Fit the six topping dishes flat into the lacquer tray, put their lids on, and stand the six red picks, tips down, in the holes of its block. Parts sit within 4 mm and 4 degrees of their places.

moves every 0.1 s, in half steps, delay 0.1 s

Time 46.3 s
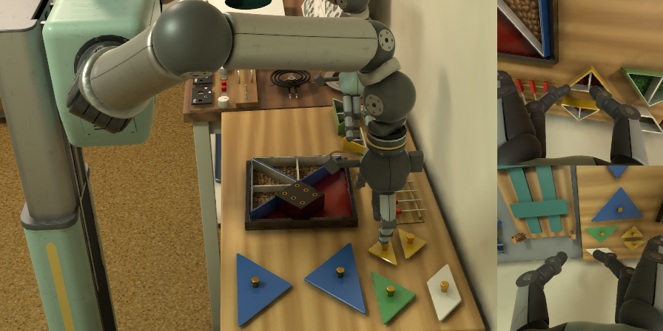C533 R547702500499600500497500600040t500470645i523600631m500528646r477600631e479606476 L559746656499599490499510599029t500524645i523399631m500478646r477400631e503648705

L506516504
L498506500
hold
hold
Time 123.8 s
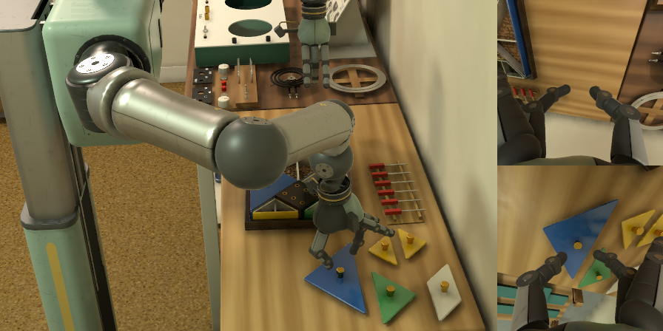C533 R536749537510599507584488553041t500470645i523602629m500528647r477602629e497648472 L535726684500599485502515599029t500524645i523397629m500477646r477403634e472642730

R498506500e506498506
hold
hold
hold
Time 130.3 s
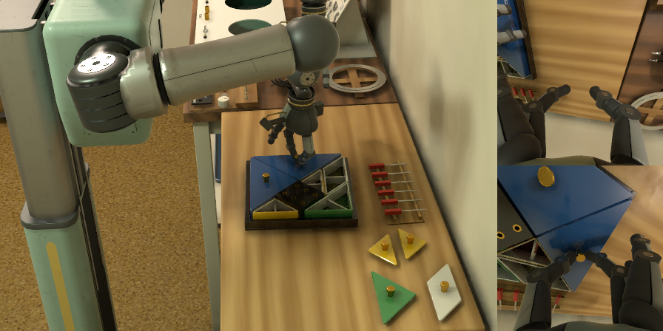C533 R520748626495599511451488586013t500484645i523582644m500515647r477582644e521644551 L535726684500599485502515599029t500524645i523397629m500477646r477403634e472642730

R498496498t500500499m500500499
R498492498t500499500m500500499
R500474494t500495500i500501499m500504500r500501499
R503454486500498500500t500490500i500511493m500509500r500511493
R516446465500492500500t500488500i500513492m500511500r500513492e498458470
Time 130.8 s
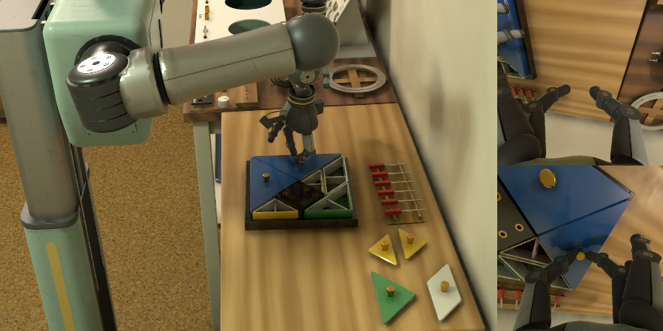C533 R520745625495599511451488586018t500482645i523582644m500517646r477582644e521641548 L535726685500599484502516599029t500524645i523397629m500477646r477403634e472642730

R531450442500486500500t500490500i500513491m500510500r500513491
R547468418500482500500i500512491r500512491
R556488401498478500500i500509493r500509493
R558496395498476500500i500506495r500506495
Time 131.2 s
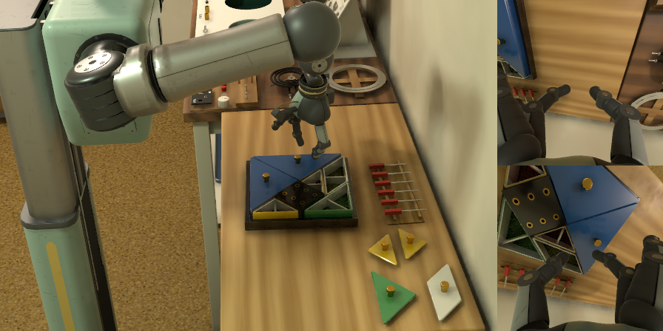C533 R528736611493599510441488580039t500471645i523598633m500528646r477598633e521633534 L535726684500599485502515599029t500524645i523397629m500477646r477403634e472642730

R558498393500474498500e490482433
R558498393500474498500e487482439
R558498395500476500500i500503497r500503497e489490447
R560498395498476500500e488490455
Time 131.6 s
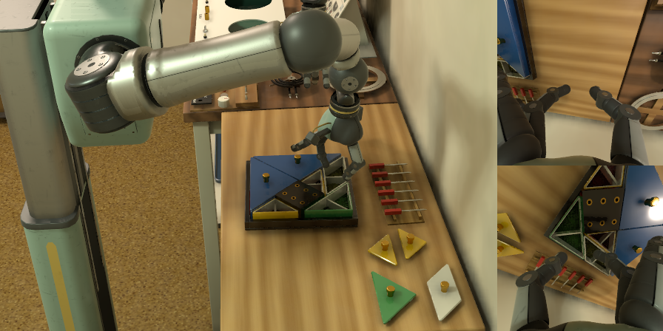C533 R542736587492599508427488567041t500470645i523600632m500529646r477600632e518630519 L535726684500599485502515599029t500524645i523397629m500477646r477403634e471642730

R558500395498474500500e490492465
R558502397500476500500e492506463
R554508403500478500500e496518466
R538526428500482500500e505532484
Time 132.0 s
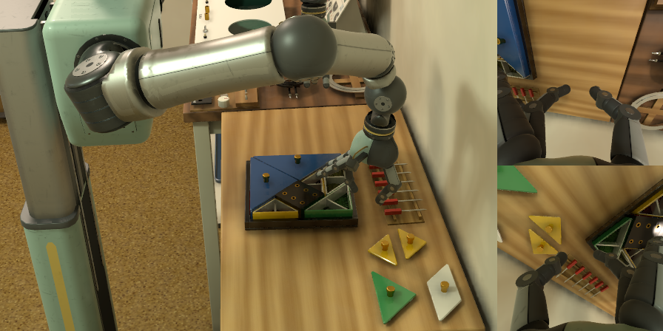C533 R555736565490599507416488552041t500470645i523600631m500529646r477600631e516630510 L535726684500599484502516599029t500524645i523397629m500477646r477403634e471642730

R525540453498488500500e509542490
R509550474e510546497
R500548492
R498534500500500498500
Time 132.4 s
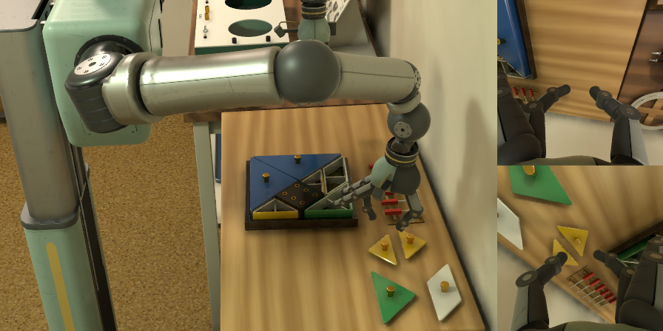C533 R560746556489599505412488546041t500470645i523600631m500529646r477600631e518639509 L535726684500599485502515599029t500524645i523397629m500477646r477403634e471642730

R498518500
R498506498
hold
hold
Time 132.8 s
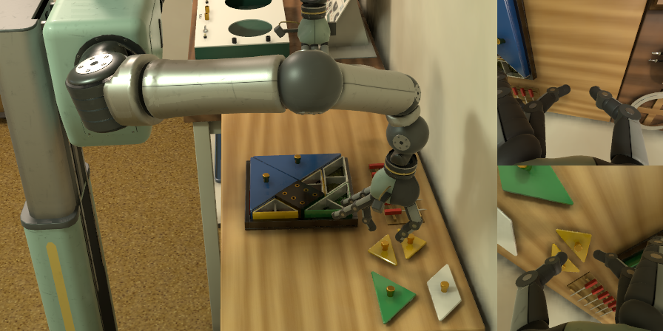C533 R560749557490599506412488546041t500470645i523600631m500529646r477600631e518640509 L535726684500599485502515599029t500524645i523397629m500477646r477403634e471642730

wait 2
R496502498t500503500i500502498m500497500r500502498
R496508498t500505500m500495500
R496516498
R498524500t500504500m500496500
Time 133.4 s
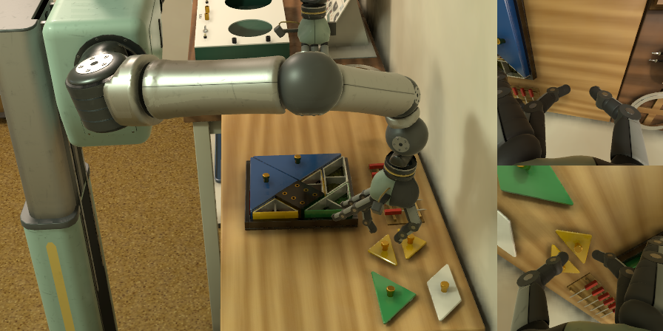C533 R560751556490599506412488546033t500474645i523600632m500525646r477600632e518641509 L535726684500599485502515599029t500524645i523397629m500477646r477403634e471642730

R498526500t500504500m500496500
R498524498t500504500m500496500
R496518498t500504500m500496500
R496510498t500504500m500496500
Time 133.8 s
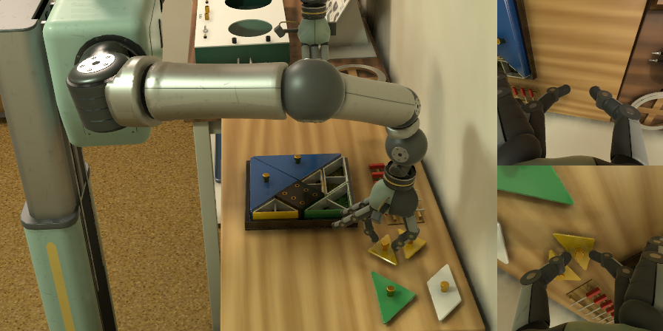C533 R560757557489599505412488546025t500478645i523600632m500520646r477600632e519645510 L535726684500599485502515599029t500524645i523397629m500477646r477403634e471642730

R498502498t500504500m500496500
Rt500504500m500496500
Rt500504500m500496500
Rt500504500m500496500
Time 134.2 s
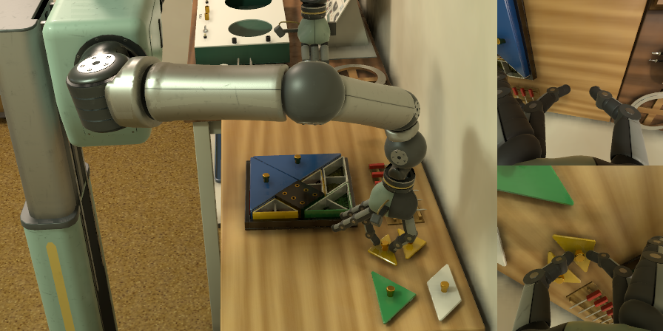C533 R560757557490599506412488546016t500482645i523600632m500516646r477600632e519645510 L535726684500599485502515599029t500524645i523397629m500477646r477403634e471642730

Rt500504500m500496500
Rt500499500m500499500
Rt500507497i500501499m500488495r500501499
R498496498t500514494i500498501m500477489r500498501
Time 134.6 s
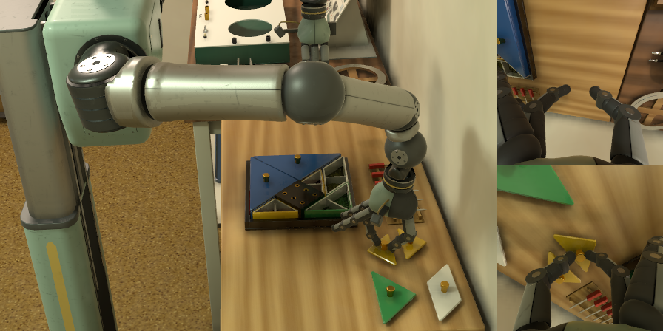C533 R560757557490599506412488546013t500484645i523600632m500514646r477599632e519645510 L535726684500599485502515599029t500524645i523397629m500477646r477403634e471642730

R498484498t500520491i500495504m500471484r500495504
R498468500i500494504r500494504
R496448502t500520491i500496503m500472485r500496503
R492432508i500498502r500498502
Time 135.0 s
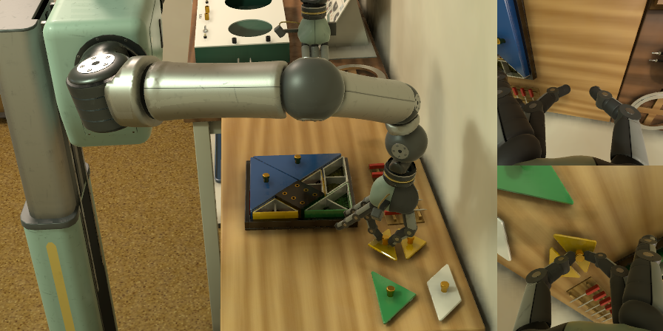C533 R560751557490599506412488546009t500485644i523590639m500512646r477590639e518642509 L535726684500599485502515599029t500524645i523397629m500477646r477403634e471642730

R480428529e494458506
R463442552i500499500r500499500e499466520
R450466577500502502500e506484532
R440486597i500497502r500497502e513498549
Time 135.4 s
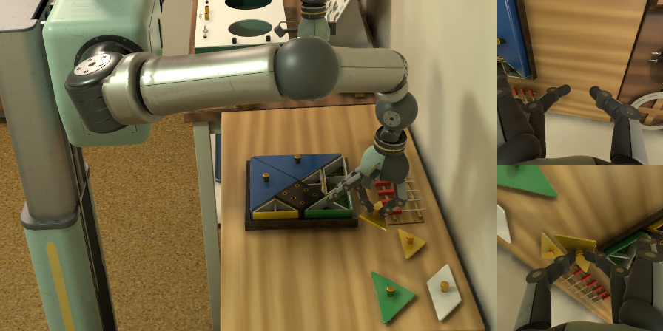C533 R553739568490599506412488547009t500485644i523588640m500512646r477588640e518634511 L535726684500599485502515599029t500524645i523397629m500477646r477403634e471642730

R436498603i500495503r500495503e515506555
R434498604500502500500e515508561
R432498604i500498501r500498501e514512567
R436500601502502500500i500498501r500498501e512514571
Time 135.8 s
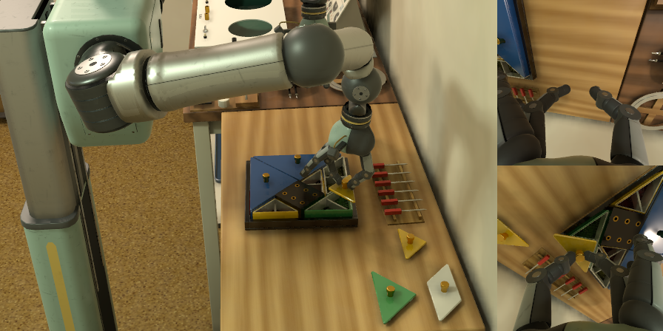C533 R539739591490599505413488548009t500485644i523584643m500512646r477584643e521636524 L535726685500599485502515599029t500524645i523397629m500477646r477403634e472642730

R445508587e508516567
R452518573e507520562
R469520544
R485518519502502500500
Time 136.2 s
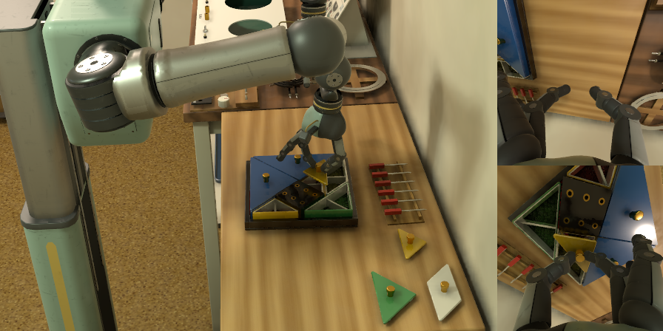C533 R529742607490599506413488548009t500485644i523583643m500512646r477583643e522639537 L535726685500599484502516599029t500524645i523397629m500477646r477403634e472642730

R494512504
hold
hold
hold
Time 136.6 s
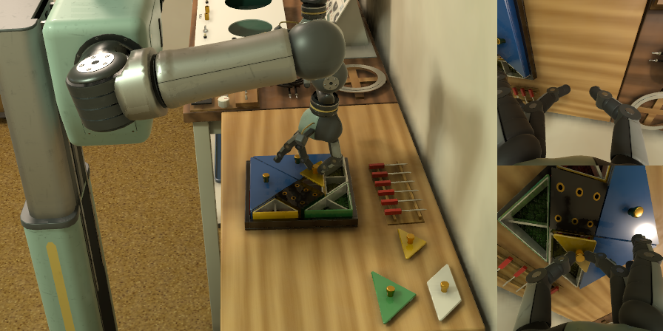C533 R529744608490599506414488549009t500485644i523583643m500512646r477583643e522640537 L535726684500599485502515599029t500524645i523397629m500477646r477403634e472642730

hold
hold
R498498498
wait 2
R496498498498498498500
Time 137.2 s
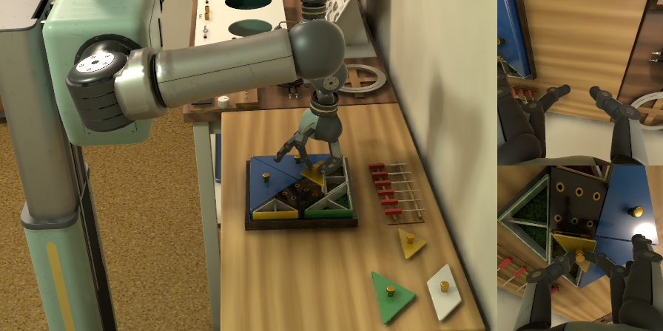C533 R529744608490599506414488549009t500485644i523583643m500512646r477583643e522640537 L535726684500599485502515599029t500524645i523397629m500477646r477403634e472642730

R496498498496498496500
R496500498496498494500
R496502496498496494500
R498508496498496496500
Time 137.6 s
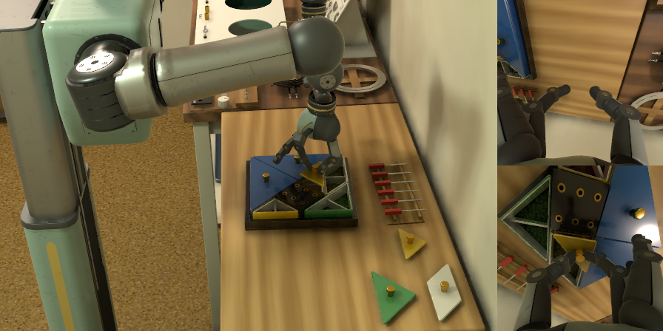C533 R529744608493600504412492547009t500485644i523583643m500512646r477583643e522640539 L535726685500599485502516599029t500524645i523397629m500477646r477403634e472642730

R498514496
R498518498
R498516498
R498510498
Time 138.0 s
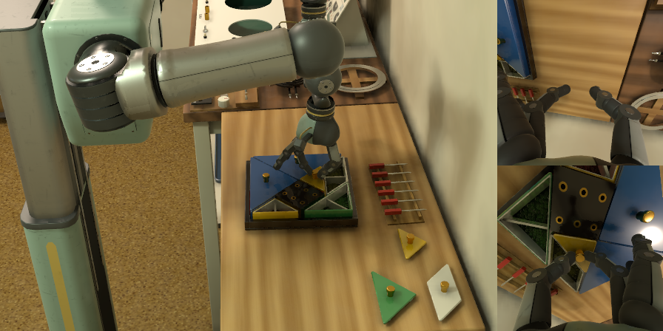C533 R529748608494600503412493546009t500485644i523583643m500512646r477583643e522642540 L535726684500599485502515599029t500524645i523397629m500477646r477403634e472642730

R498504498
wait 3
Rt500510496m500485494
R498498498t500499500m500499500
Rm500501500
hold
R498498498t500499500
